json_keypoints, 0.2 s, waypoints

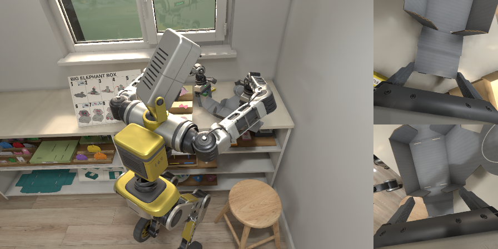R 573 -158 88, 0 14 -99, 100 0 0, 109. L 581 104 45, -1 -22 -98, -100 4 0, 102. Base. Camera -441 -516 923, 59 45 -67, 57 -82 -5
{"right": {"points": [573.1, -174.1, 206.8, 508.5, -157.5, 87.9, 637.7, -157.5, 88.0]}, "left": {"points": [582.1, 129.7, 162.0, 520.1, 106.0, 44.8, 642.4, 101.4, 44.9]}, "base": [0.0, 0.0, 0.000]}

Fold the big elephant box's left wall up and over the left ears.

{"right": {"points": [573.0, -174.0, 206.6, 508.4, -157.4, 87.7, 637.6, -157.4, 87.7]}, "left": {"points": [578.8, 126.1, 162.1, 518.4, 103.4, 45.0, 635.9, 96.5, 44.9]}, "base": [-0.2, 0.1, 0.000]}
